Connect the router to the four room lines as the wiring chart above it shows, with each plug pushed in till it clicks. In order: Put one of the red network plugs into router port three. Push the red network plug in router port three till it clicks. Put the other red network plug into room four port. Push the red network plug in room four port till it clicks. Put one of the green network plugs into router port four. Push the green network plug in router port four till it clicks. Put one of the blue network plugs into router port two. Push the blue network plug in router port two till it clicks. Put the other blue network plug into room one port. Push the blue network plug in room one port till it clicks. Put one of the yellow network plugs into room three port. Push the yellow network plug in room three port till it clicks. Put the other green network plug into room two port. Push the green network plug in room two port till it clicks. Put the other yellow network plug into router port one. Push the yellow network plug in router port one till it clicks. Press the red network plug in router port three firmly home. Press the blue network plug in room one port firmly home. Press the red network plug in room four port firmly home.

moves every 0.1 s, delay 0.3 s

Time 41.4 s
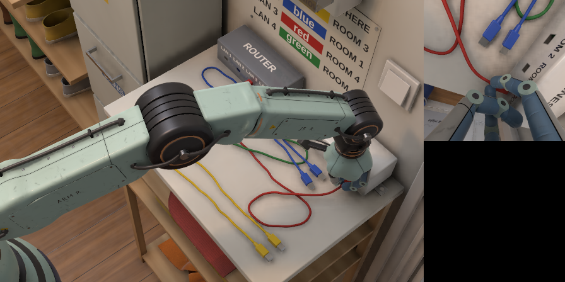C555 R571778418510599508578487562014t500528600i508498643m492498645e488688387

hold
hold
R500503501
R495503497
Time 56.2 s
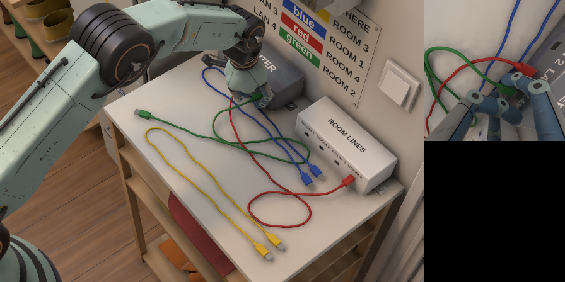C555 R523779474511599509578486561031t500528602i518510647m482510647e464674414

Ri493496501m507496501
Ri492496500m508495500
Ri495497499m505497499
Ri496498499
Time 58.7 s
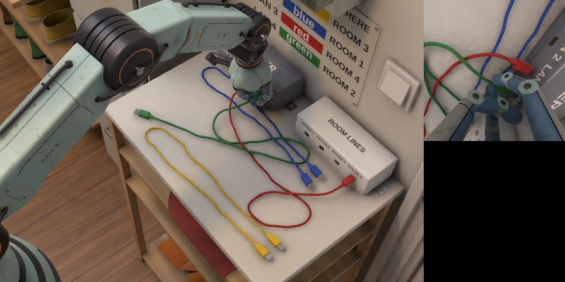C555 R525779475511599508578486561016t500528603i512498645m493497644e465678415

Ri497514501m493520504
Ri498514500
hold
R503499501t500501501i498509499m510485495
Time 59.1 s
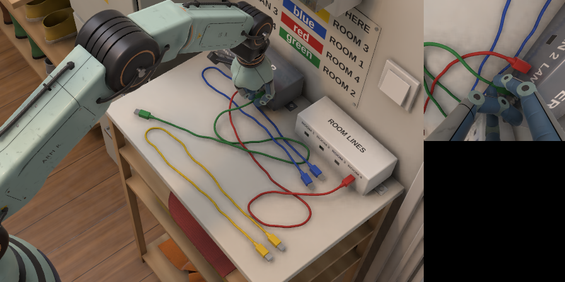C555 R526779476510599508578487561017t500528601i510501648m489501647e465678415

R499499498i497513500m509481494
R495499495t500501502i498514500
R495499496t500500502i497513501
Ri495512500m504496497
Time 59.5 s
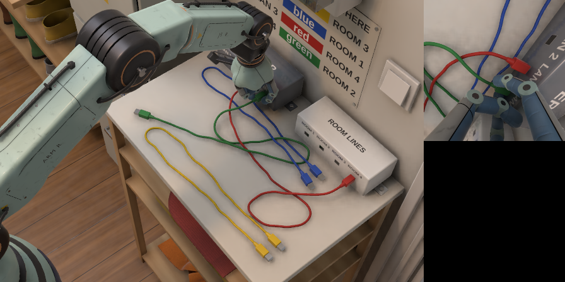C555 R526779476511599508578486561024t500528600i510500646m484516650e465678415

Ri493506501m503496498
Rt500500498i491502500
Rt500500497i502508500m496505499
Ri504509499m495509500
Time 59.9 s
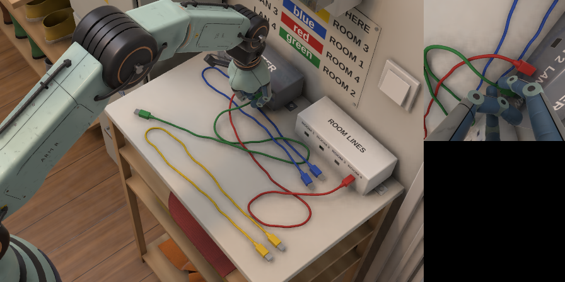C555 R524779474511599509578486561018t500528602i510509647m491500645e464675414

Rm495510501
Rt500500501i504509499m492509503
Ri505508498
Rt500500502i506505499m495503501
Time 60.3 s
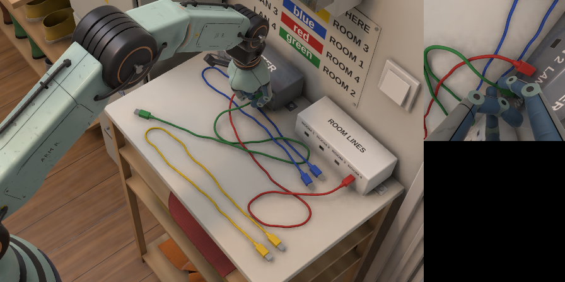C555 R524779474511599509578486561020t500528600i511510647m489502644e464675414

Ri506500500
Rt500500502i503495501
Rt500500501i500494501
Ri499495500
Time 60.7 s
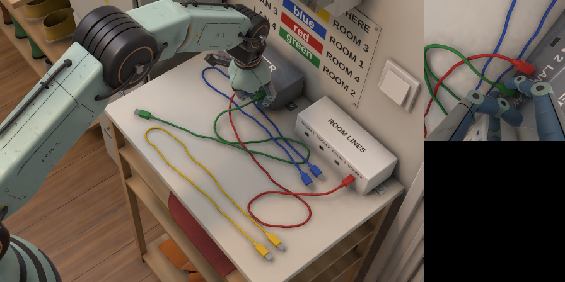C555 R525779474511599509578486561035t500528601i518519646m481511647e464675414

Ri499497500
hold
Ri500499500
R499498499
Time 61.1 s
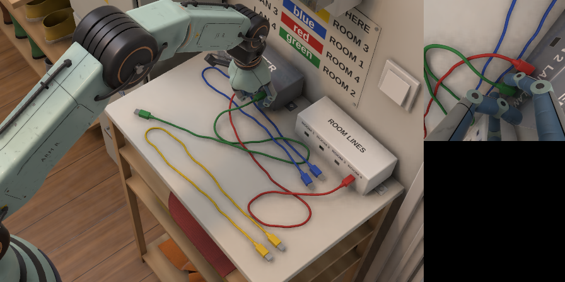C555 R524779474511599509578486561034t500528602i520513647m480511647e464675414

R492489491500502500500
R486481481500505499500
R489481472501515498500
R496486468502525497500
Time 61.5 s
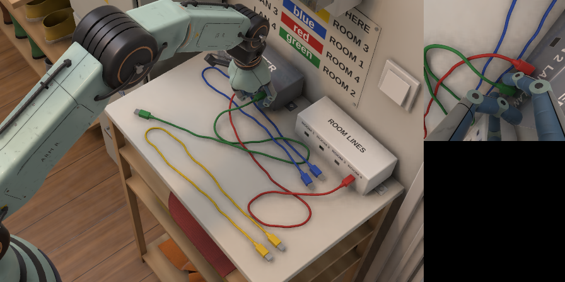C555 R524778474511599509578486561033t500528602i520512647m480511647e464675414

R503493468501530496500
R508498470501531495500
R511500472500531495500
R513500473500531495500
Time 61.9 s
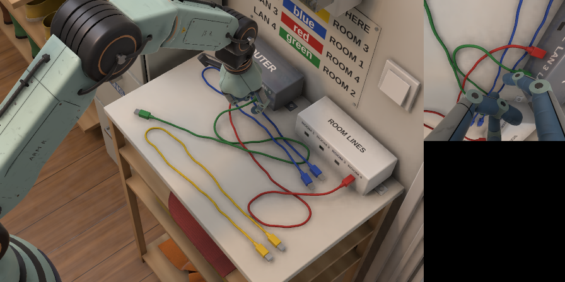C555 R521771462517598507591481537033t500528602i520512647m480511647e459660406

R515501475499531494500
R518502476498531494500
R521502479498531494500
R523503480498531495500
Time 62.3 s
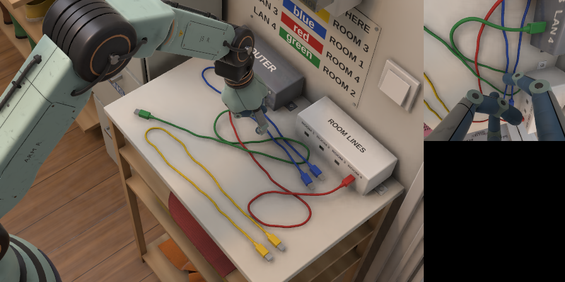C555 R525771451525597500597475498033t500528602i520512647m480511647e459658403

R525503482497531495500
R527504483496531495500
R528505484496530495500
R529505484496529496500
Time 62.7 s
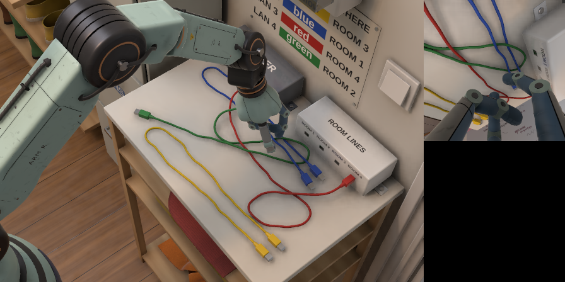C555 R534772440529595485584468456033t500528602i520512647m480511647e463662404

R526504484496522497500
R520503486497514498500
R511501492499507499500
hold
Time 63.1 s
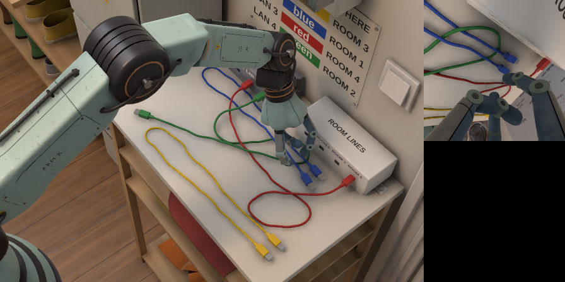C555 R547773431522591466550460423033t500528602i520512647m480511647e473678406

R500500500
hold
R501501499
R504505494
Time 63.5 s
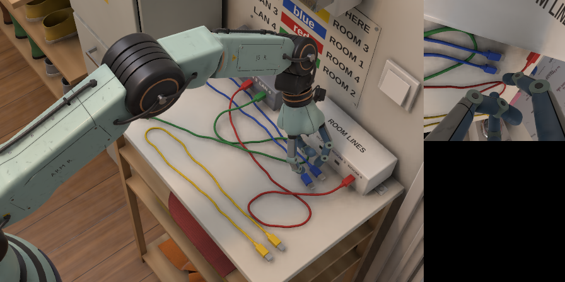C555 R551774428520591463542458420033t500528602i520512647m480511647e475682406

R507510488
R509512485
R508513485500499500500
R505516491
